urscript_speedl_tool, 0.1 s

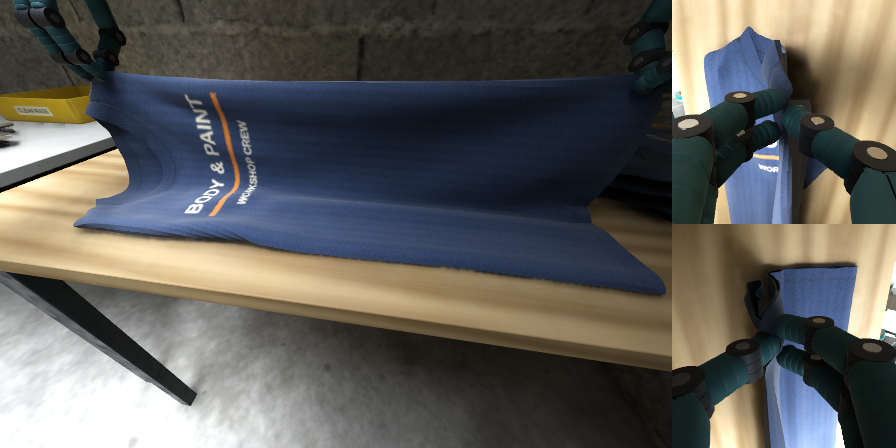R 312 19 256, -3 99 -15, -15 -16 -98, 0, tips 0 -11 145, 12 2 145, -12 2 147. L -315 18 360, -2 99 -15, 15 16 98, 0, tips 0 7 146, 12 -8 147, -12 -9 147. Base. Head 5 38. Camera 185, 0 61 79, 100 0 0

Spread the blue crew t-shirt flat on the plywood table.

speedl(in_tool([-0.004, -0.077, 0.061, -0.06, -0.01, -0.01]), a=5) # right
rq_move(255) # right
set_thumb([0.000, 0.000, 0.000]) # right
set_index([0.000, 0.000, 0.000]) # right
set_middle([0.000, 0.000, 0.000]) # right
speedl(in_tool([0.001, 0.078, 0.060, 0.05, 0.00, 0.00]), a=5) # left
rq_move(255) # left
set_thumb([0.000, 0.000, 0.000]) # left
set_index([0.000, 0.000, 0.000]) # left
set_middle([0.000, 0.000, 0.000]) # left
set_base([0.000, 0.000, 0.00])
set_head([0.00, 0.00])
